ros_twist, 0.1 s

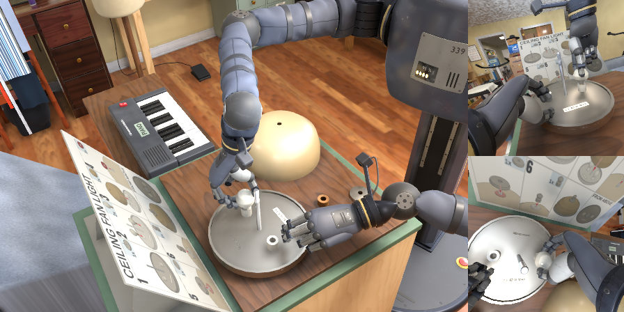R 599 -186 92, -29 28 -91, 66 -63 -41, 34, tips 14 22 124, 24 70 125, 7 71 125, -10 41 57, -21 41 52. L 589 -58 59, 31 -60 -74, -83 21 -52, 19, tips 16 -30 124, 24 -64 125, 6 -64 125, -10 -40 66, -22 -39 59. Camera 1018 266 778, -49 -55 -67, -68 73 -9

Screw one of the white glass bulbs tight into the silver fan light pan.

right_twist: {linear: {x: -0.007, y: -0.003, z: -0.005}, angular: {x: 0.00, y: -0.01, z: -2.14}}
right_gripper: {position: 0.019}
right_thumb: {thumb_x: 0.000, thumb_y: 0.000, thumb_z: 0.000}
right_index: {index_x: 0.000, index_y: 0.000, index_z: 0.000}
right_middle: {middle_x: 0.000, middle_y: 0.000, middle_z: 0.000}
right_ring: {ring_x: 0.000, ring_y: 0.000, ring_z: 0.000}
right_little: {little_x: 0.000, little_y: 0.000, little_z: 0.000}
left_twist: {linear: {x: 0.000, y: 0.000, z: 0.000}, angular: {x: 0.00, y: 0.00, z: 0.00}}
left_gripper: {position: 0.037}
left_thumb: {thumb_x: 0.000, thumb_y: 0.000, thumb_z: 0.000}
left_index: {index_x: 0.000, index_y: 0.000, index_z: 0.000}
left_middle: {middle_x: 0.000, middle_y: 0.000, middle_z: 0.000}
left_ring: {ring_x: 0.000, ring_y: 0.000, ring_z: 0.000}
left_little: {little_x: 0.000, little_y: 0.000, little_z: 0.000}
